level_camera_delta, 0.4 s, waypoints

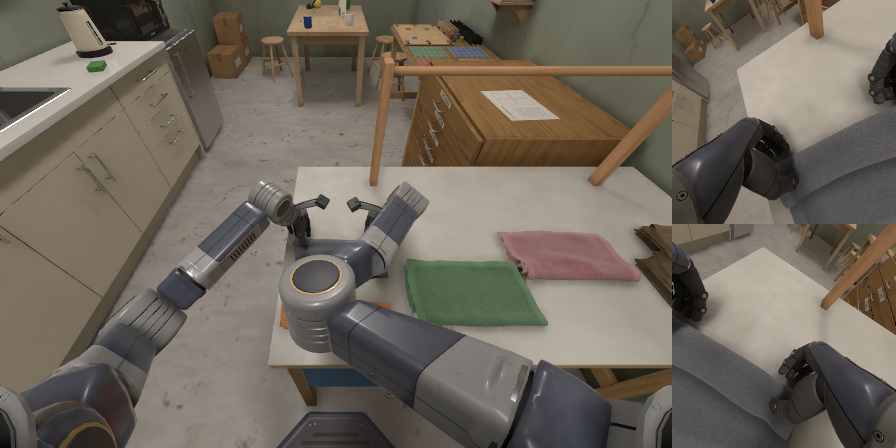R 96 595 467, -16 97 -19, 0 19 98, 37, tips 15 21 125, 21 72 125, 4 73 125, -13 73 121, -28 75 109. L -87 594 474, 16 97 -19, 0 -19 -98, 35, tips 15 -22 124, 21 -72 125, 4 -72 125, -13 -73 122, -27 -74 109. Base. Head 0 48. Camera 1417, 0 74 67, 100 0 0

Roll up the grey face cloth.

R499506499500500500499t500501500i500500501r500500500l500500500 L501506499500500500501t500500500i500500500m500500500r500500500l500500500 B500500500 E500500
